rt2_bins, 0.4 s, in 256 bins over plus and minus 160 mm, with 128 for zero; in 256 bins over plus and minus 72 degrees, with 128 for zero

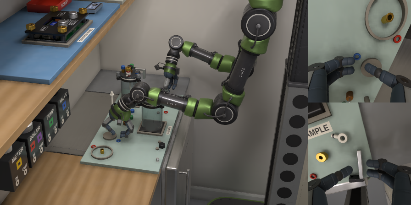R 463 -205 50, 0 0 -100, -20 -98 0, 28, tips 0 -23 129, 12 22 130, -12 22 130. L 611 222 39, 13 1 -99, 98 14 13, 20, tips 0 19 129, 12 -18 130, -12 -18 131. Base. Camera 124 1795 1117, 18 -85 -49, -98 -21 0

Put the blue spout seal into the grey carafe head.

0 128 128 128 128 128 128 198 128 128 128 128 128 128 128 128 128 126 132 128 128 128 128 215 128 128 128 128 128 128 128 128 128 128 128 128
